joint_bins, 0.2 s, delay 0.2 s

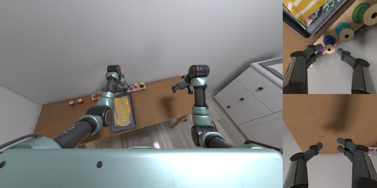R joints 20 11 104 17 -109 -101, 543 -273 170, 24 8 -97, -29 96 1, 37, tips 0 -28 145, 12 27 147, -12 27 146. L joints 37 -7 60 1 -85 -119, 650 150 72, 20 -12 -97, 54 84 0, 37, tips 0 28 145, 12 -27 146, -12 -27 146. Torso joints 763. Base. Head 0 56. Camera 125 -1 732, 56 0 -83, 0 -100 0

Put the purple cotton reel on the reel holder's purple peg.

128 128 128 128 128 128 75 128 128 128 128 128 128 128 128 128 121 132 147 133 117 128 76 128 128 128 128 128 128 128 128 128 128 128 128 128 128 128
